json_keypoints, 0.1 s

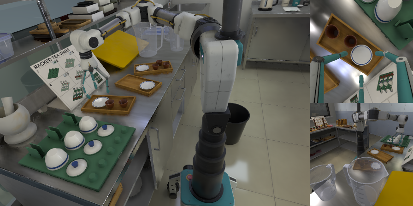R 602 -218 938, 0 0 -100, 100 0 0, 102, tips 0 -58 200, 50 29 200, -49 28 200. Base. Camera 147 618 1475, 13 -80 -59, -99 -10 -9
{"arm": {"points": [601.2, -218.2, 1057.5, 540.5, -218.2, 937.3, 662.6, -218.5, 937.7], "thumb": [0.0, -58.0, 199.8], "index": [49.6, 28.7, 200.1], "middle": [-49.4, 28.4, 200.4]}, "base": [0.0, 0.0, 0.000]}

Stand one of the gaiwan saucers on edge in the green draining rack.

{"arm": {"points": [601.5, -217.9, 1057.5, 535.1, -217.9, 937.4, 668.3, -218.2, 937.7], "thumb": [0.0, -63.0, 199.7], "index": [54.5, 31.9, 199.9], "middle": [-54.5, 31.6, 199.3]}}
